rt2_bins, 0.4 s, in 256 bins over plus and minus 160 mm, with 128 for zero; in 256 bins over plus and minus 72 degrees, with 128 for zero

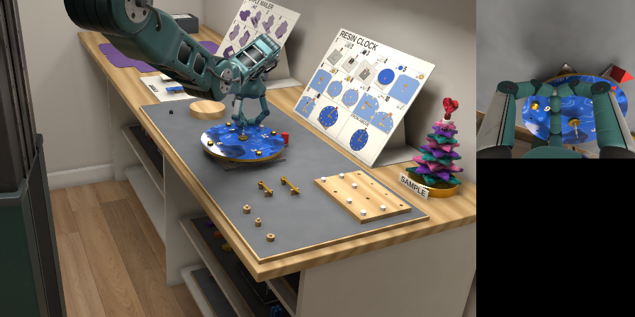R 402 488 894, -1 1 -100, 32 -95 -1, 7, tips 0 -13 136, 9 5 136, -10 6 137. Base. Camera 117 -837 1467, 18 88 -45, 98 -18 4

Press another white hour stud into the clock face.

0 130 126 134 128 128 127 232 128 124 129 134 131 130 123 132 130 128 128 128
